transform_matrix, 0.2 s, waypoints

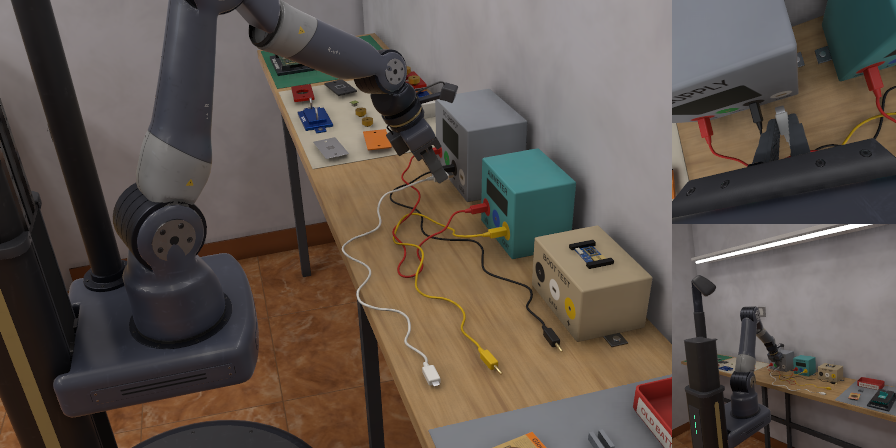R 538 143 55, 43 1 -90, 1 -100 0, 15. Base. Camera 167 -1000 674, 13 85 -51, 98 -20 -8
matrix: 0.902 0.007 0.433 0.538 0.004 -1.000 0.006 0.143 0.433 -0.004 -0.902 0.055; gripper: 0.015
base: 0.000 0.000 0.000

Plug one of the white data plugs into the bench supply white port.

matrix: 0.901 0.006 0.433 0.550 0.005 -1.000 0.005 0.138 0.433 -0.003 -0.901 0.052; gripper: 0.000
